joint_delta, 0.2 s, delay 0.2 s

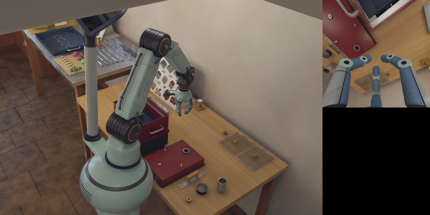R joints -16 21 115 -1 40 -9, 414 128 248, -1 2 -100, 90 44 0, 26, tips 0 -21 146, 18 10 147, -18 10 147. Torso joints 311. Base. Camera -533 -972 1301, 48 66 -58, 81 -58 2

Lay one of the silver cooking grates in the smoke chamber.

R624591418502445699499t500500500i500500500m500500500 B500500500
